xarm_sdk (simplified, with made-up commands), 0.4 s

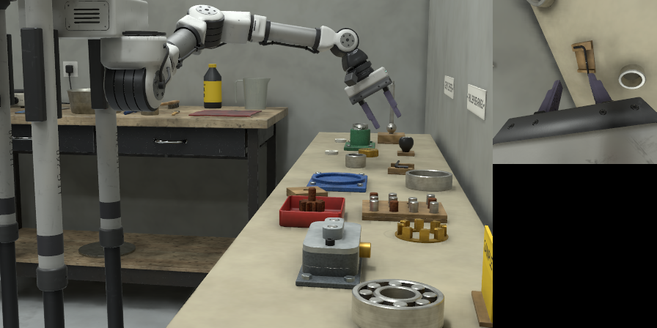R 753 460 997, 51 -1 -86, -86 9 -51, 50. Base. Camera 738 -1409 1167, -18 97 -16, 98 18 0
arm.set_servo_cartesian([752.9, 459.7, 997.3, -149.6, 2.0, -94.9])
arm.set_gripper_position(390)
base.move(0.0, 0.0, 0.0)

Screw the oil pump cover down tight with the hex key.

finish()
